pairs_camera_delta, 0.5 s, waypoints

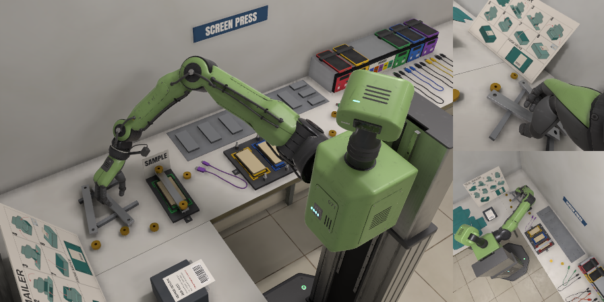R -349 144 1405, 4 76 64, -71 48 -52, 34, tips 15 22 124, 24 72 125, 7 71 126, -10 40 66. Base. Camera 1128, -1 -71 -70

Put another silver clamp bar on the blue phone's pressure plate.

position x=-9 y=+10 z=-4 rotation rx=+4.2 ry=-0.8 rz=+2.1 grip=-1 thumb thumb_x=+0 thumb_y=+0 thumb_z=+0 index index_x=+0 index_y=+0 index_z=+0 middle middle_x=+0 middle_y=+0 middle_z=+0 ring ring_x=+0 ring_y=+0 ring_z=+0 | base forward=+0 left=+0 turn_left=+0.0
